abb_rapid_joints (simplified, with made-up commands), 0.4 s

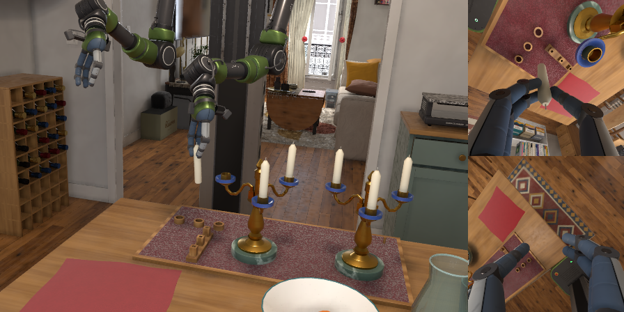R joints 21 5 117 40 -86 115, 539 -320 417, 34 -7 -94, -64 -75 -17, 51, tips 0 -35 145, 12 33 146, -12 33 146. L joints -28 14 78 -41 -64 -107, 591 28 256, 22 -5 -97, 83 54 16, 10, tips 0 13 144, 12 -15 147, -12 -13 146. Torso joints 841. Base. Camera 1792 324 632, -94 -15 -30, -18 98 6
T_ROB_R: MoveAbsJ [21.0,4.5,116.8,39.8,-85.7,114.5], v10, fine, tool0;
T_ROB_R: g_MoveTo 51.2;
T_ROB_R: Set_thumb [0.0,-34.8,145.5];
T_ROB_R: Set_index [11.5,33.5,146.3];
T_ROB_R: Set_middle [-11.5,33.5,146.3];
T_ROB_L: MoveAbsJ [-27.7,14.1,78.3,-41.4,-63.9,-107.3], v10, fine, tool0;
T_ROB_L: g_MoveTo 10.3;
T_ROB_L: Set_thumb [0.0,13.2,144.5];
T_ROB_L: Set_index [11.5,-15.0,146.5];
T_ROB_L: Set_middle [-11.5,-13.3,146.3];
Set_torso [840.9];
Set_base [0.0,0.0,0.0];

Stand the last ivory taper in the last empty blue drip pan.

T_ROB_R: MoveAbsJ [21.0,4.5,116.9,39.7,-85.7,114.6], v10, fine, tool0;
T_ROB_R: g_MoveTo 51.0;
T_ROB_R: Set_thumb [0.0,-34.6,145.0];
T_ROB_R: Set_index [11.5,32.9,146.4];
T_ROB_R: Set_middle [-11.5,32.9,146.4];
T_ROB_L: MoveAbsJ [-20.4,19.1,82.9,-40.1,-72.1,-114.7], v300, fine, tool0;
T_ROB_L: g_MoveTo 0.0;
T_ROB_L: Set_thumb [0.0,2.3,140.5];
T_ROB_L: Set_index [11.5,-4.0,142.5];
T_ROB_L: Set_middle [-11.5,-3.6,142.3];
Set_base [0.2,0.0,0.0];
